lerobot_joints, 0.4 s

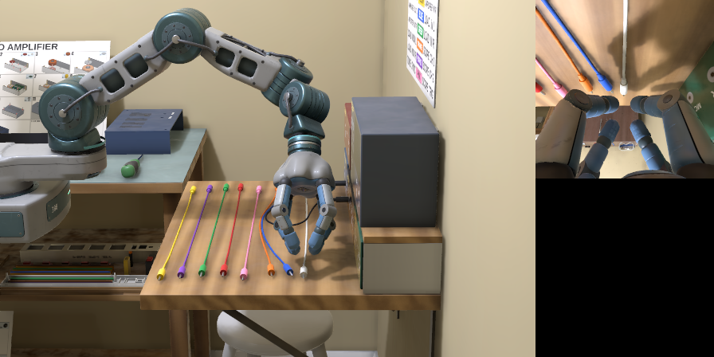R joints -3 10 50 74 50 39 1, 674 -259 59, -1 -60 -80, 70 -58 43, 29, tips 0 -24 157, 24 0 158, 0 24 158, -24 0 158. Torso joints 552. Base. Camera 670 -1697 604, -4 96 -29, 100 3 -2
{"j1.pos": -3.0, "j2.pos": 9.8, "j3.pos": 50.3, "j4.pos": 73.7, "j5.pos": 50.0, "j6.pos": 38.9, "j7.pos": 1.0, "grip.pos": 18, "thumb_x.pos": 0.0, "thumb_y.pos": -23.8, "thumb_z.pos": 157.5, "index_x.pos": 23.8, "index_y.pos": 0.0, "index_z.pos": 157.6, "middle_x.pos": 0.0, "middle_y.pos": 24.4, "middle_z.pos": 157.9, "ring_x.pos": -23.9, "ring_y.pos": 0.0, "ring_z.pos": 157.6, "t1.pos": 552.3, "forward.pos": 0.0, "left.pos": 0.0, "turn_left.pos": 0.0}

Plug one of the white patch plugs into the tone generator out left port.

{"j1.pos": -2.8, "j2.pos": 10.1, "j3.pos": 53.8, "j4.pos": 73.8, "j5.pos": 47.9, "j6.pos": 36.5, "j7.pos": 4.4, "grip.pos": 18, "thumb_x.pos": 0.0, "thumb_y.pos": -23.7, "thumb_z.pos": 157.4, "index_x.pos": 23.5, "index_y.pos": 0.0, "index_z.pos": 157.7, "middle_x.pos": 0.0, "middle_y.pos": 24.0, "middle_z.pos": 157.7, "ring_x.pos": -24.6, "ring_y.pos": 0.0, "ring_z.pos": 158.4, "t1.pos": 552.3, "forward.pos": 0.0, "left.pos": 0.0, "turn_left.pos": 0.0}
